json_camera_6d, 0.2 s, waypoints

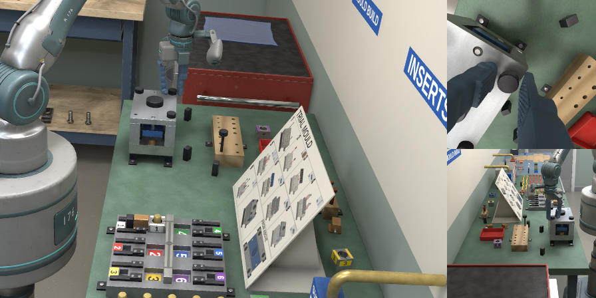R -137 -176 1975, -9 87 48, 95 -7 31, 32. Base. Camera 967, 11 -87 -48
{"arm": {"position": [-0.137, -0.176, 1.975], "rotation": [-0.307, -0.488, 0.817, 0.947, -0.071, 0.313], "gripper": 0.032}, "base": [0.000, 0.000, 0.000]}

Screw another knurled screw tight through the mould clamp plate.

{"arm": {"position": [-0.140, -0.179, 1.980], "rotation": [-0.715, -0.404, 0.571, 0.693, -0.299, 0.656], "gripper": 0.032}, "base": [0.000, 0.000, 0.000]}
